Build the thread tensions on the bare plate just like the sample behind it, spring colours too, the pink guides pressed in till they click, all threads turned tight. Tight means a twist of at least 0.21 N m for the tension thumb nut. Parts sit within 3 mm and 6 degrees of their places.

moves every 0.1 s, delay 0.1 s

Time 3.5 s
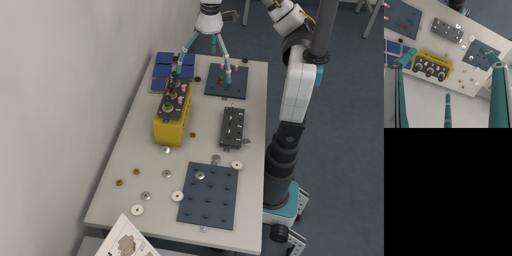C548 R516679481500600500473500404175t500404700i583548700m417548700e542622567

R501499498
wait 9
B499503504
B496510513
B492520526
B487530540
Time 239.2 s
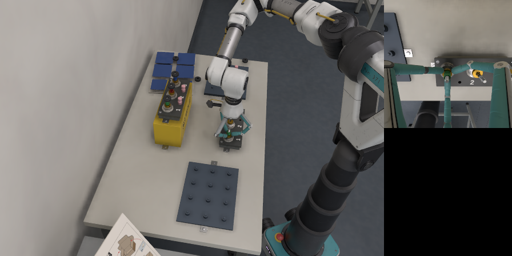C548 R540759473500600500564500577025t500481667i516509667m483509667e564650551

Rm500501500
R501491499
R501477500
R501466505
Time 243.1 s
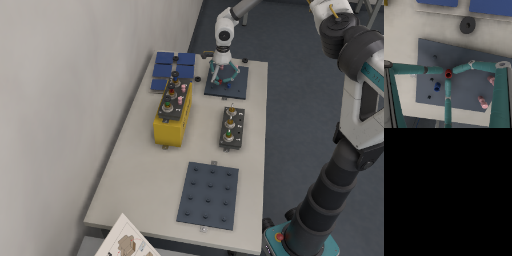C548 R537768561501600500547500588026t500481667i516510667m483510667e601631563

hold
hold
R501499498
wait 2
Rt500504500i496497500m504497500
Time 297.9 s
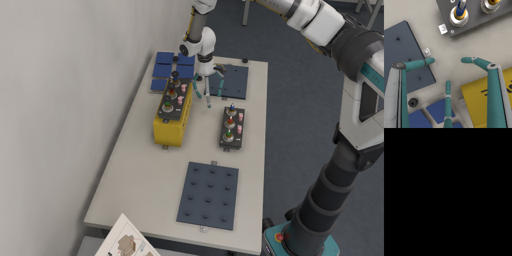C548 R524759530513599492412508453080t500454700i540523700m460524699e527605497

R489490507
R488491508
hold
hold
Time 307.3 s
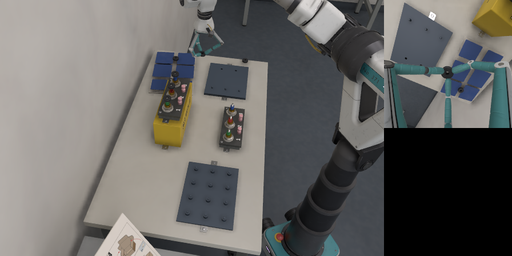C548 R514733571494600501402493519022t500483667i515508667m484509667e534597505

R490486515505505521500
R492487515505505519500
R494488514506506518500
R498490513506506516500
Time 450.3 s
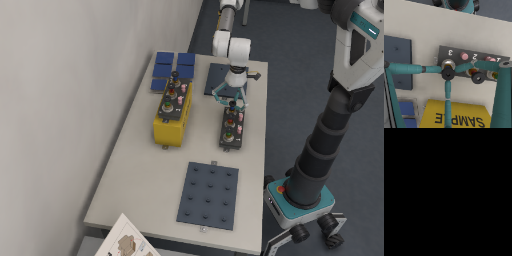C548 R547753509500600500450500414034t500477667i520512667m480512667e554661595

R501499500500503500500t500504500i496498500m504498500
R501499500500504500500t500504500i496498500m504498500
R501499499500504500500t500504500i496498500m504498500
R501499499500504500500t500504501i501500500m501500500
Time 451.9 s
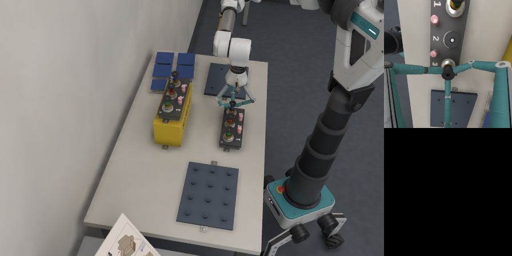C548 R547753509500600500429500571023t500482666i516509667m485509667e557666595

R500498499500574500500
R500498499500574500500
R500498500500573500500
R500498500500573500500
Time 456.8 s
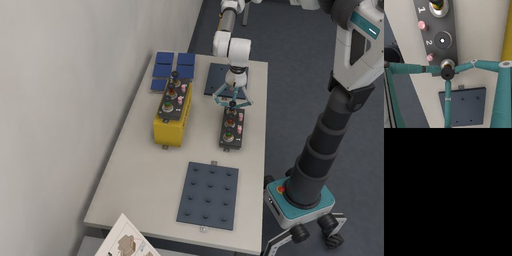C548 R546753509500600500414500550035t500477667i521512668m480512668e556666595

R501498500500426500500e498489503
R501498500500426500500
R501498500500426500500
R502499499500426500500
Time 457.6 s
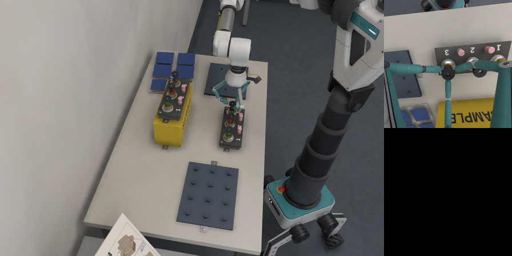C548 R547753509500600500441500419035t500477668i521512668m480512668e555662595

hold
hold
hold
hold
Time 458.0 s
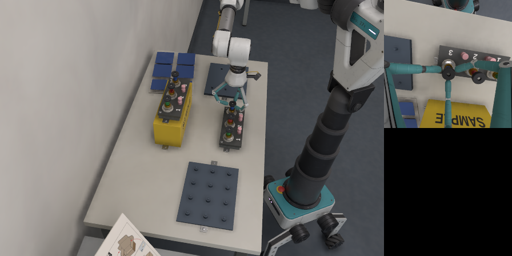C548 R546753509500600500449500414035t500477668i521512668m480512668e555661595

R501499499501501500500t500505500i496497500m504497500
R501499499501502500500
R501499499500503500500t500505500i496498500m504497500
R501499499500504500500t500505500i500501500m505497500
R502499500500504500500t500506496i492496496m507496496
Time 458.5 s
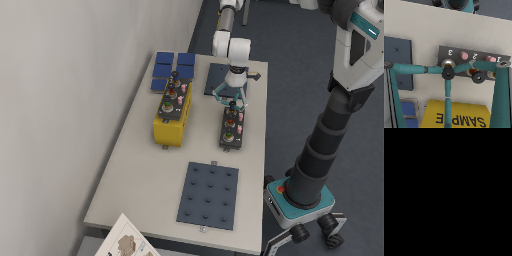C548 R546753509500600500447500416026t500482668i518510668m484509668e554662595

R502499499500508500500t500512492i485491491m514492491
R502499499500524500500i484491491m514491490
R501499499500543500500
R501498499500558500500e503500503
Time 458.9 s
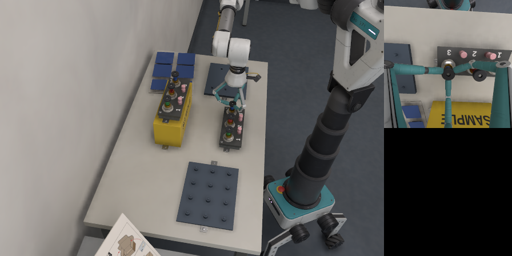C548 R546753509500600500425500434024t500483666i517509667m485509667e555662595

R501498499500565500500
R501498499501568500500m513491492
R501498499501569500500t500512493i484492491m514491491
R501498499501569500500t500514492i482491490m516490489
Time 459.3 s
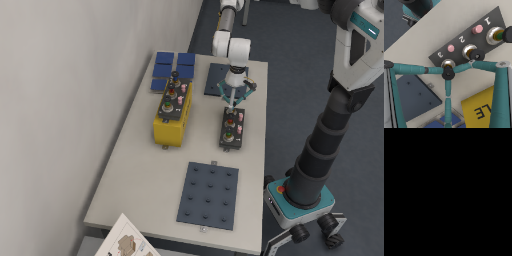C548 R547753509500600500400500492024t500483666i517509667m485509667e555663595

R501498499500569500500t500515491i480490489m518489488
R501498499500569500500t500516490i480489488m519488487
R501498500500569500500
R501498500500569500500
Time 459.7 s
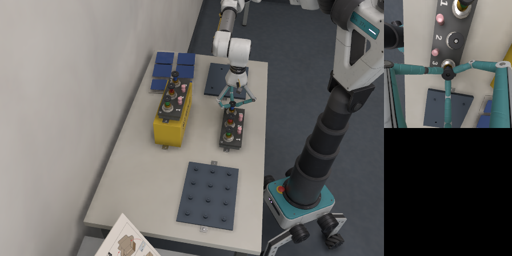C548 R547753509500600500428500569023t500483666i517509667m485509667e556666595

R501498500500569500500
R500498500500569500500
R500498500500569500500e504502503
R500498500500569500500
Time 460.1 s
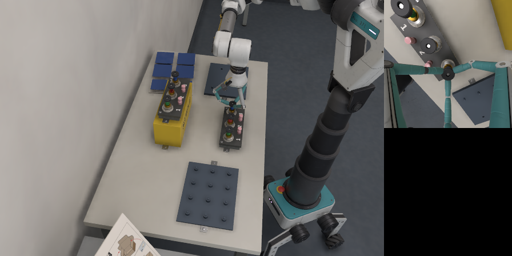C548 R547753508500600500486500599023t500483666i517509667m485509667e558668595

R500497500500569499500
R501497500500569499500
R501497500500569499500
R501497500500569500500
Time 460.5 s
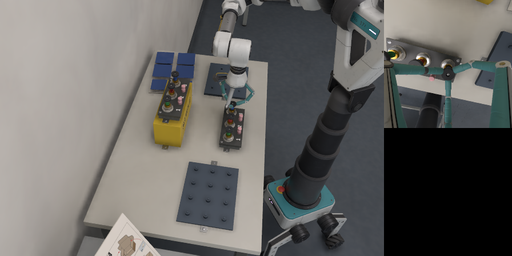C548 R547753508500600500557500582023t500483666i517508667m485510667e558670595

R500497501500567500500
R501497501500564500500t500515491i479491488m518486486
R500497501500560500500
R501497501500556500500i477493488m516484486e504501504
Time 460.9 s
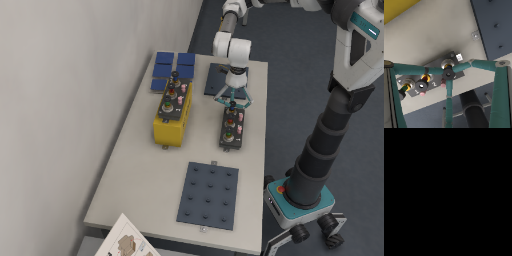C548 R547753508500600500597500526023t500483666i519506667m487512667e560673595

R501497502500551500500
R501497502499546500500i476495488m515482487
R502497502499541500500
R502497502500536500500i475496487
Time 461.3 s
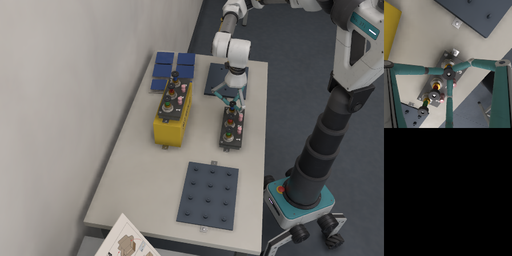C548 R546753508500600500597500474023t500484665i519505667m488512667e560674595

R503497502500532500500
R503497502500529500500t500514492i474498487m513481486
R503497501499526501500
R502496499500518501500t500513493i477501488m514479486
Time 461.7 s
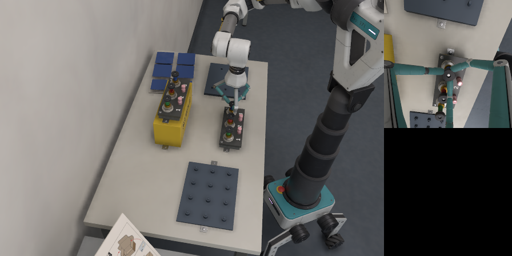C548 R546754509500600500583500445021t500485665i516503667m487514667e561675596

hold
Rt500513494i477504488m513476486
R502496498500502500500
Ri476505488m513474486
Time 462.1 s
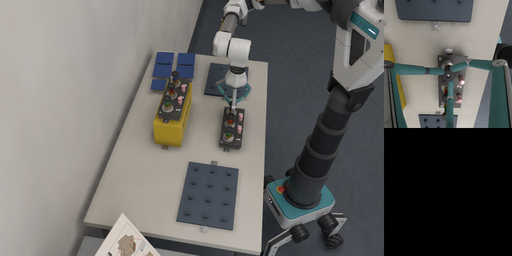C548 R546754509500600500579500439021t500485665i516502667m487514667e561675596

hold
Rt500507497i489500495m509489494
Rt500501500i499500500m501500500
Rt500499500i501501500m499500500
Rt500499499i500502499m498500500
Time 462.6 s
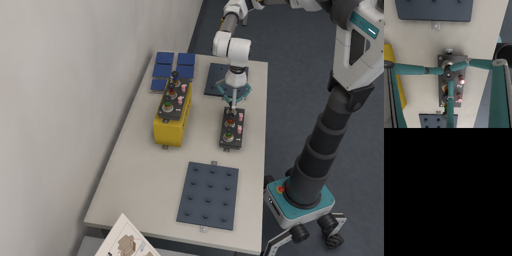C548 R546753509500600500578500438025t500483666i519501668m487516667e561675595

Rt500498499i500503499m497500500
R502499499t500498499i501503499m497501500
Rt500491501i507509500m492501500
Rt500491501i507510500m492499500
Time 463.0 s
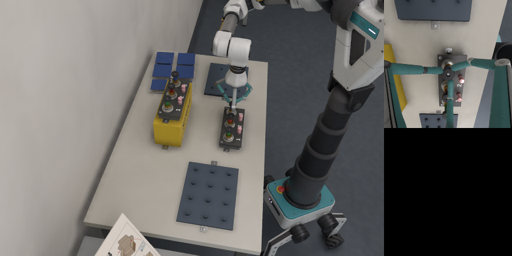C548 R546753508500600500578500438037t500476666i523508667m481516668e561675595

Rt500494501i504509500
Rt500499501i500503500m498498500
R501492500500499500500i498501500m499499500
R502480499500497500500
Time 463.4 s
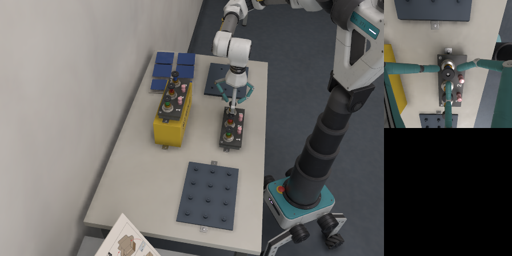C548 R547753509500600500578500438042t500473667i525514667m477514668e561675595

R503467494500486500500
R506459488500470500500
R508457481500455500500
R508458478500445500500
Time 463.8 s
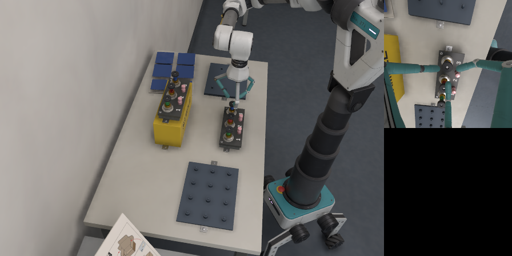C548 R548740505500600500594500466042t500473667i524514667m477514668e558673593

R509461476500441500500e479489480
R509464476500440500500
R510467476500439500500
R510469476500439500500
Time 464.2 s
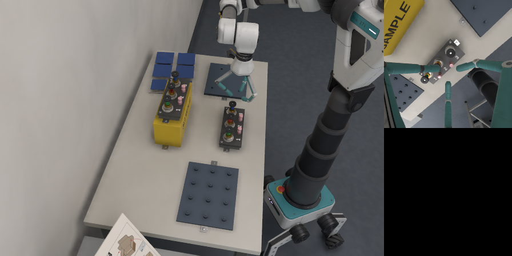C548 R550730498500600500597500523042t500473667i524514667m477514668e551670586

R510474479500444500500
R508481482500452500500
R507488486500465500500
R504494492500479500500
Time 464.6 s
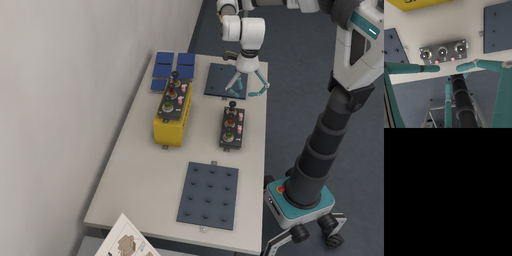C548 R552723492500600500568500574042t500473667i524514667m477514668e545668579

hold
hold
hold
hold
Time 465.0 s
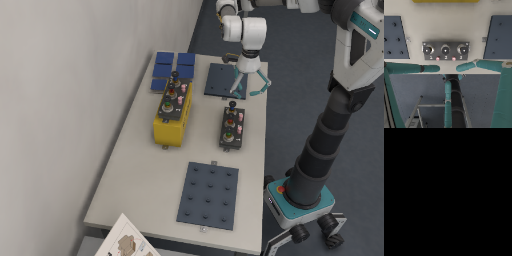C548 R552723492500600500564500577042t500473667i524514667m477514668e545668578

hold
hold
hold
hold
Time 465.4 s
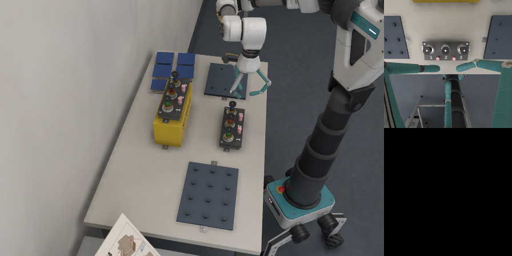C548 R552723492500600500564500577042t500473667i524514667m477514668e545668578

hold
hold
hold
hold
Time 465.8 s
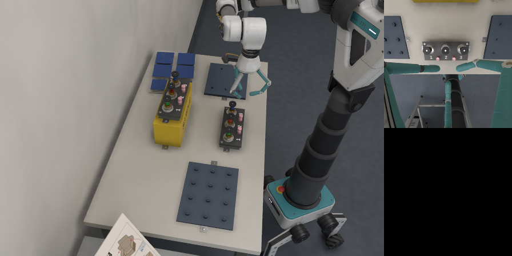C548 R552723492500600500564500577042t500473667i524514667m477514668e545668578

done
